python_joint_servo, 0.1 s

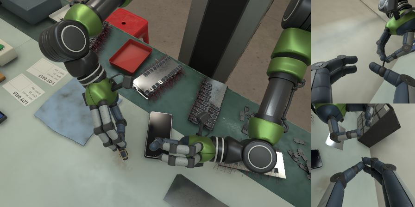R joints -9 -1 89 37 -87 -30, 507 11 170, 47 78 -42, 67 0 75, 0, tips 0 -5 145, 12 7 146, -12 7 146. L joints 12 -7 69 88 -75 -83, 487 91 207, 67 -62 41, -18 -67 -72, 24, tips 0 21 130, 12 -20 131, -12 -20 130. Torso joints 747. Camera 637 151 621, -49 -25 -84, -56 82 9
right.servo_j([-0.156, -0.014, 1.557, 0.644, -1.526, -0.516])
right.gripper.move(0.000)
right.move_thumb(0.000, -0.005, 0.145)
right.move_index(0.012, 0.007, 0.146)
right.move_middle(-0.012, 0.007, 0.146)
left.servo_j([0.203, -0.124, 1.201, 1.535, -1.313, -1.442])
left.gripper.move(0.024)
left.move_thumb(0.000, 0.021, 0.130)
left.move_index(0.012, -0.020, 0.131)
left.move_middle(-0.012, -0.020, 0.130)
torso.move(0.747)

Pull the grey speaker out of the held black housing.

right.servo_j([-0.100, 0.011, 1.473, 0.669, -1.542, -0.731])
right.move_thumb(0.000, 0.001, 0.142)
right.move_index(0.012, 0.000, 0.143)
right.move_middle(-0.012, 0.002, 0.144)
left.servo_j([0.215, -0.120, 1.245, 1.431, -1.354, -1.526])
left.gripper.move(0.023)
left.move_middle(-0.012, -0.020, 0.131)
